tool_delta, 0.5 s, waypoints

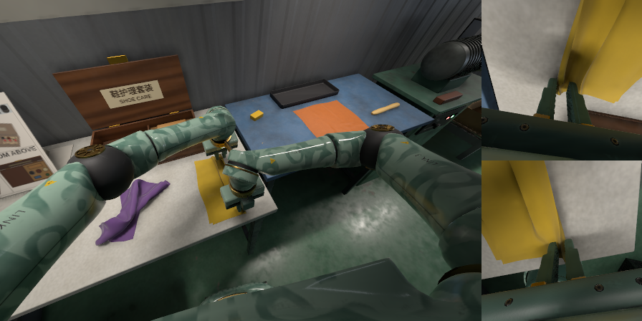R 5 526 228, 0 100 0, 93 0 38, 11. L -78 525 432, -10 97 23, -93 0 -37, 16. Base. Head -12 52. Camera 1349, 0 79 61, 100 0 0

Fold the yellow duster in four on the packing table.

R502533450500500499505 L492475450500500499499 B500500500 E500500
